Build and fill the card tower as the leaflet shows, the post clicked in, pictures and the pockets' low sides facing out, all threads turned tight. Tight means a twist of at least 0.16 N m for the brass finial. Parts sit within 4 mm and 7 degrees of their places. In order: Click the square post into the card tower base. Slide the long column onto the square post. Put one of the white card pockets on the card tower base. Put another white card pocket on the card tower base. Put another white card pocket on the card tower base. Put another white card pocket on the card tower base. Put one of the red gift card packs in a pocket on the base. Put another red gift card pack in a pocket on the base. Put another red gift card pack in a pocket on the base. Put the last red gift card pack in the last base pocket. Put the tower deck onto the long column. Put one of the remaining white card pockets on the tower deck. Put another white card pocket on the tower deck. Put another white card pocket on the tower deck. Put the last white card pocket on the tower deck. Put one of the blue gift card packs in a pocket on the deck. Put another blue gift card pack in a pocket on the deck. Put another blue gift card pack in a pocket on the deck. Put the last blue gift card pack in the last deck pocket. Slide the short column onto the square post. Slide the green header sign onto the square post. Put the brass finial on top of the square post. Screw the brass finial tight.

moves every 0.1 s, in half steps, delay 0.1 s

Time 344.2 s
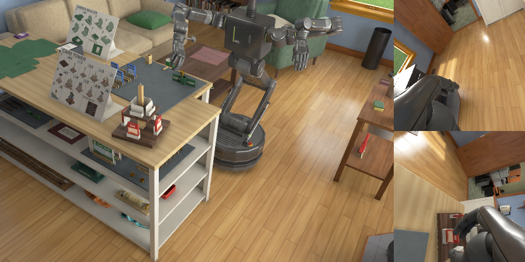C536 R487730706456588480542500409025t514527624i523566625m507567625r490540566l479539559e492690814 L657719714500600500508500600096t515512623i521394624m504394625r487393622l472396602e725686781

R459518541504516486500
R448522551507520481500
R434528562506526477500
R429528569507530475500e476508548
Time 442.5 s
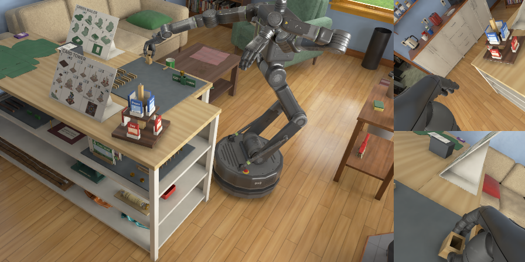C536 R441775832488598483418500557029t515521625i524565626m507566625r490541566l479539560e542705833 L579688646500600500577500563096t515512623i521394624m504394625r487393622l472396602e674653640

Rt502517497i499491498m499494499l501500497
Rm500494498r500500497l501500497
Rm500494498r500500497l501500497
Rt502515497
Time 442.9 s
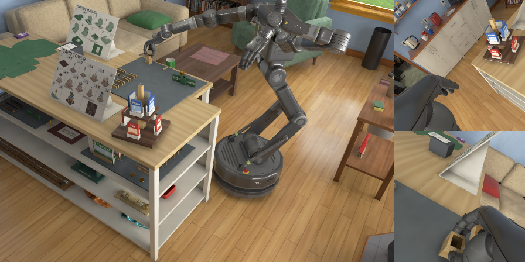C536 R441775832488598483418500557027t514524625i525565626m506567625r490541563l479539557e542705833 L579688646500600500577500563096t515512623i521394624m504394625r487393622l472396602e674653640

Rr500500497l500500498
hold
Rr499501497l500500498
hold
R500494500
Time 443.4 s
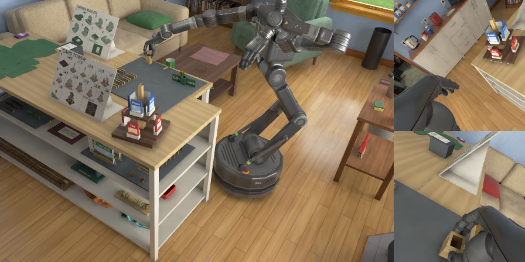C536 R441775832488598483418500557027t514524625i525565626m506567625r490541558l479539553e542705833 L579688646500600500577500563096t515512623i521394624m504394625r487393622l472396602e674653640

R500480500r500501498l500501499
R499458502
R499438502
R500426500r500501499l500501499e500446538
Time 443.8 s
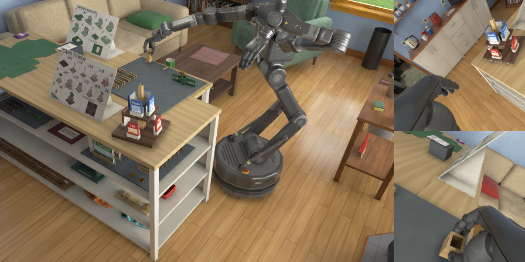C536 R440770832488598483418500557027t514524625i525565626m506567625r490542556l479540552e542702837 L579688646500600500577500563096t515512623i521394624m504394625r487393622l472396602e674653640

R500422500
R502432501
R502450501
R500468500
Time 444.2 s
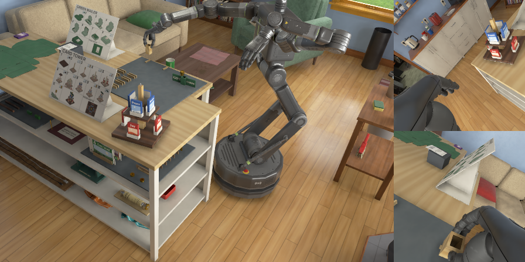C536 R440757832488598483418500557027t514524625i525565626m506567625r490542556l478541551e542693843 L579688646500600500577500563096t515512623i521394624m504394625r487393622l472396602e674653640

R499486502
hold
hold
hold
B499506498
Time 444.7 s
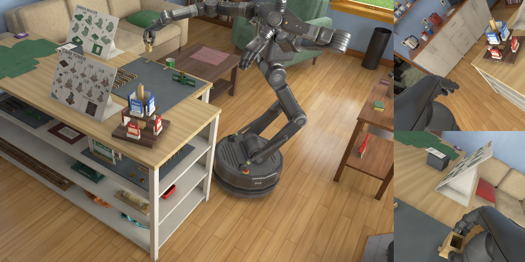C536 R440752832488598483418500557027t514524625i525565626m506567625r490542556l478541551e542691845 L579688646500600500577500563096t515512623i521394624m504394625r487393622l472396602e674653640

B497515496
B495527492
B494537489
B492546486
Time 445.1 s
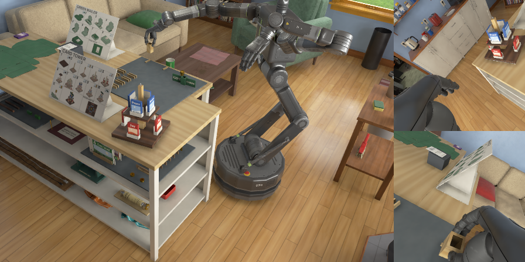C536 R444753828488598483419500558027t514524625i525565626m506567625r490542556l478541551e545691841 L580688641500600500578500562096t515512623i521394624m504394625r487393622l472396602e675653635

B491553485
B490558483
B490561482
B489562482
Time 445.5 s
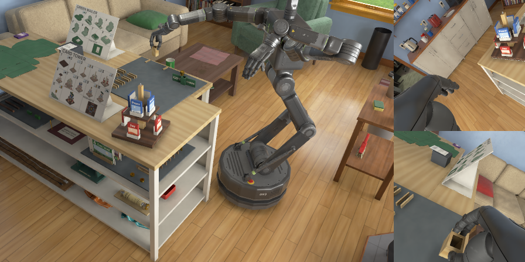C536 R454752815487598483421500562027t514524625i525565626m506567625r490542556l478541551e555691824 L582688621500600500581500559096t515512623i521394624m504394625r487393622l472396602e676653613

B490561482
Rt503515496i498490497m500495498l500501500 B490558483
B491552484
B492545487
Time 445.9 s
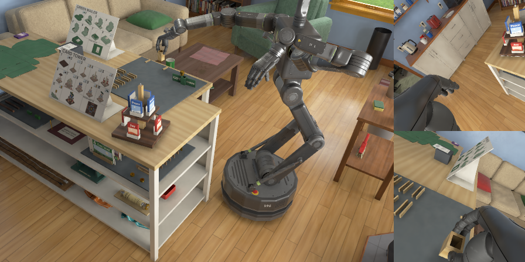C536 R465752799486598484425500566027t515524625i524565626m507567625r490542556l478542551e566691803 L582688599500600500584500554096t515512623i521394624m504394625r487393622l472396602e676653586

B494536489
B496526492
B497515495
B499507498
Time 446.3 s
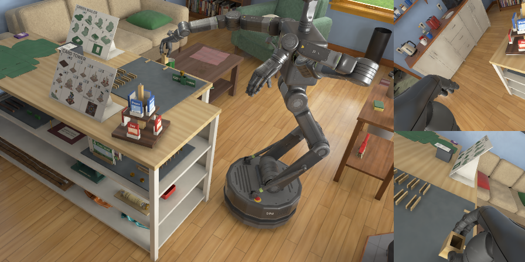C536 R471752790486598485427500568027t515523624i524565626m507566625r490543556l478542551e573691790 L582688587500600500585500552096t515512623i521394624m504394625r487393622l472396602e675653570

B503506499
B508512499
B513522497
B517531496
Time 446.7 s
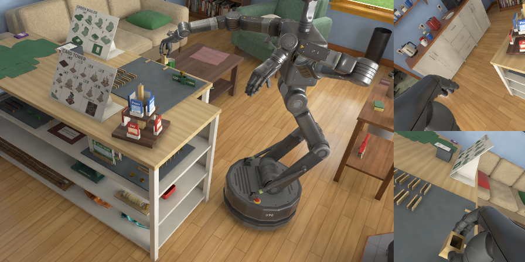C536 R470752789486598484427500568027t515523624i524565626m507566625r490543556l478542551e573691787 L580688585500600500586500552096t515512623i521394624m504394625r487393622l472396602e674653566

B521539495
B525545494
B528551493
B531555493
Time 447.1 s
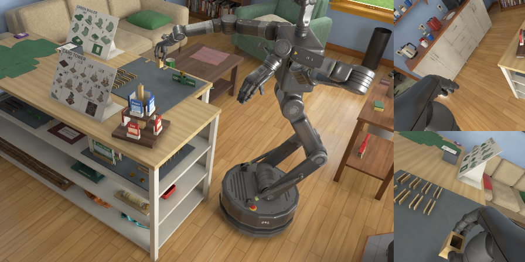C536 R462752774485598485428500569027t515523624i524565626m507566625r490543556l478542551e566691773 L569688569500600500586500550096t515512623i521394624m504394625r487393622l472396602e664653550

B533558493
B535561492
B535563491
B536564491
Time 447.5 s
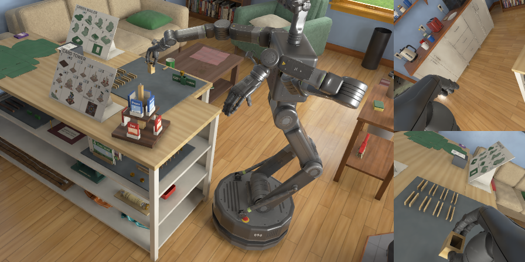C536 R450752754485598485430500571027t515523624i524565626m507566625r490543556l478542551e554691751 L553688545500600500588500548096t515512623i521394624m504394625r487393622l472396602e647653526

B536564492
B535561492
B533558492
B530554493
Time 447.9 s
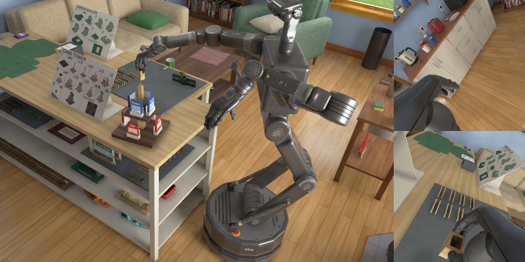C536 R437752732485598486431500573027t515523624i524565626m507566625r490543556l478542551e541691726 L534688521500600500589500546096t515512623i521394624m504394625r487393622l472396602e629653500

B527550494
B524543494
B521537495
B517529496
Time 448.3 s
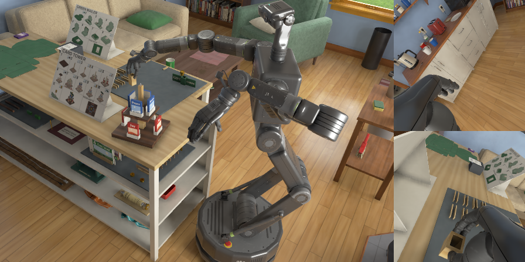C536 R427752716485598486433500574027t515523624i524565626m507566625r490543556l478542551e530691707 L520688503500600500590500544096t515512623i521394624m504394625r487393622l472396602e613653479

B512522497
B507513498
B503506499
hold
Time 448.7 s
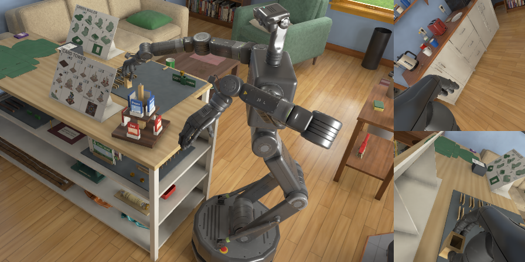C536 R422752709485598486433500574027t515523624i524565626m507566625r490543556l478542551e525691699 L514689496500600500590500544096t515512623i521394624m504394625r487393622l472396602e606653470

hold
hold
hold
Rt501515497m499496499
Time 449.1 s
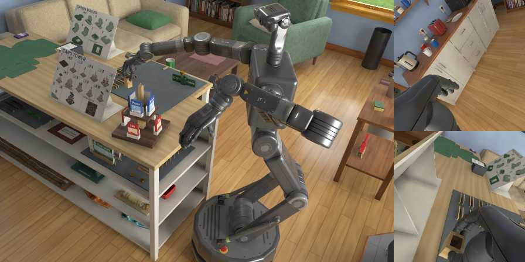C536 R423752710484598486433500574027t515523624i524565626m507566625r490543556l478542551e525691699 L515688497500600500590500544096t515512623i521394624m504394625r487393622l472396602e606653469

hold
hold
R504488491500498500500
R510472478499496502500
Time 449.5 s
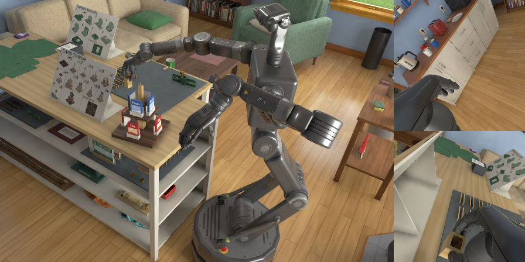C536 R423752710484598486433500574027t514523624i524565626m506567625r490543556l478542551e525691699 L515688497500600500590500544096t515512623i521394624m504394625r487393622l472396602e606653469

R517448464500494504500
R524432454500492504500
R527418442500490504500
R530414435498488504500e528448530
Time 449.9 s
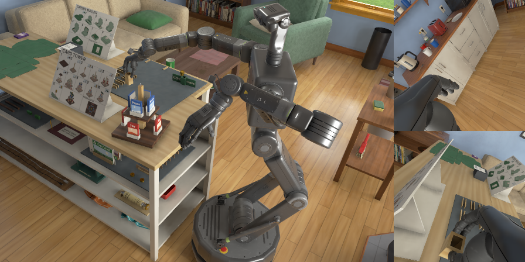C536 R426741702482597486430498571027t514523624i524565626m506567625r490543556l478542551e529685705 L515688497500600500590500544096t515512623i521394624m504394625r487393622l472396602e606653469

R531412428497488505500 Le500500500
R532412426497488505500
R534420425498488504500e517462512
R533412423497486505500
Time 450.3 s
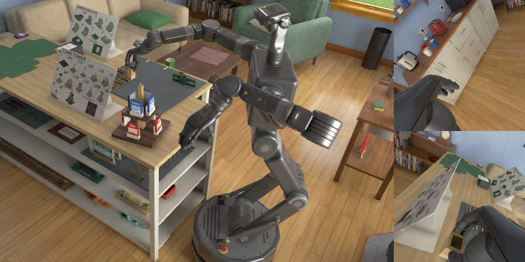C536 R432724688480597483425496566027t514523624i524565626m506567625r490543556l478542551e534677710 L515688497500600500590500544096t515512623i521394624m504394625r487393622l472396602e606653469

R537420420497486505500
R536426417497484505500
R538434412497484505500
R541444406497482507500e503468495
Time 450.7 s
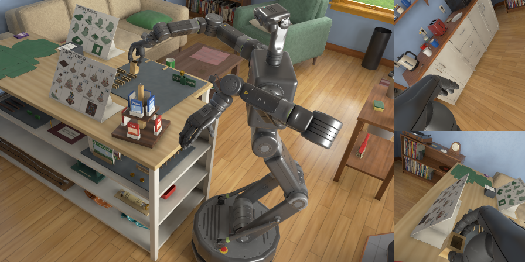C536 R439707671478595480419493558027t514524624i524565626m506567625r490543556l478542551e536670711 L515688497500600500590500544096t515512623i521394624m504394625r487393622l472396602e606653469

R544460399497482507500
R545474397497482507500
R542492403497482507500
R537500416497484507500
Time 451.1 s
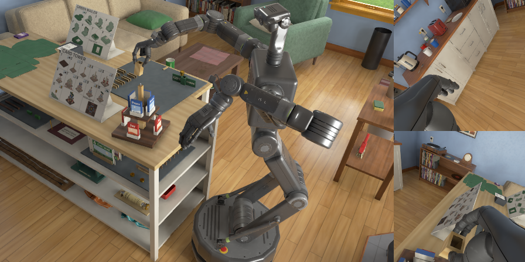C536 R448700651475594476413490548027t514524624i524565626m506567625r490543556l478542551e536665710 L515688496500600500590500544096t515512623i521394624m504394625r487393622l472396602e606653469

R527514437498488504500
R515520463497492501500
R507518485
hold
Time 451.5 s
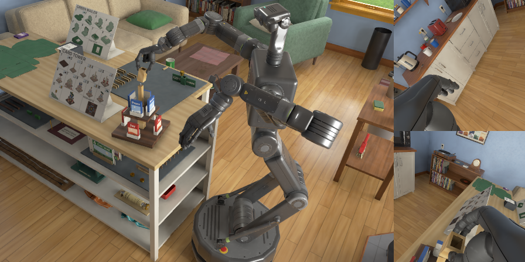C536 R453702640475593472410488541027t514524624i524565626m506567625r490543556l478542551e534666708 L515688496500600500590500544096t515512623i521394624m504394625r487393622l472396602e606653469

hold
hold
hold
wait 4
R499512502e502496501
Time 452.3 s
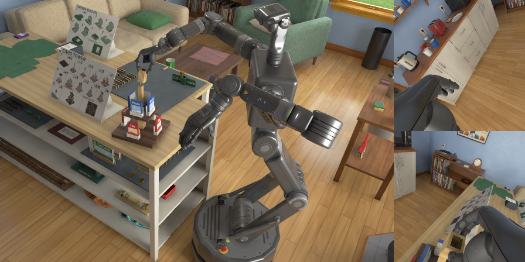C536 R453702640475593472410488541027t514524624i524565626m506567625r490543556l478542551e534666708 L515688497500600500590500544096t515512623i521394624m504394625r487393622l472396602e606653469

R499524502499502502500
R499528502
R501524503
R500516500
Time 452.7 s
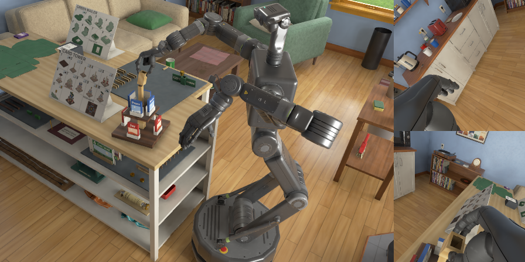C536 R453706640474592472410487542027t514524624i524565626m506567625r490543556l478542551e534667708 L515688497500600500590500544096t515512623i521394624m504394625r487393622l472396602e606653469

R500512500
R498506499
R496502500
R495502497
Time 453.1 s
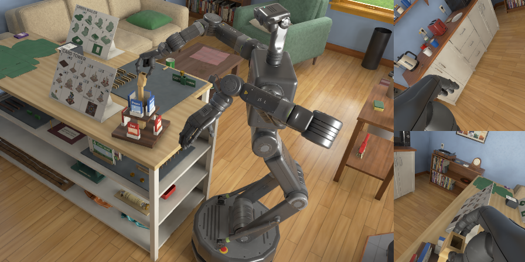C536 R453707640474592472410487542027t514524624i524565626m506567625r490543556l478542551e534668708 L515688497500600500590500544096t515512623i521394624m504394625r487393622l472396602e606653469

R495502497
R493502497503500493500
R490502498506498487500
R487502494508498484500t503515497
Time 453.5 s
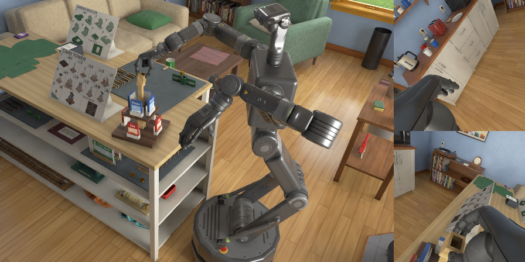C536 R451707639477593473410490542027t514524624i524565626m506567625r490543556l478542551e532668707 L515688497500600500590500544096t515512623i521394624m504394625r487393622l472396602e606653469

R488504497508500484500
R489506495510500483500
R490506498508500484500
R495510497505500489500
